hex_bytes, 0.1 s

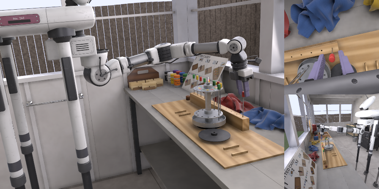R 436 351 1176, 17 98 5, 28 0 -96, 34. Base. Camera 1376, -2 26 97, 100 8 0

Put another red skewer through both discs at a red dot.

8047FE7FC800800800EE4800800800
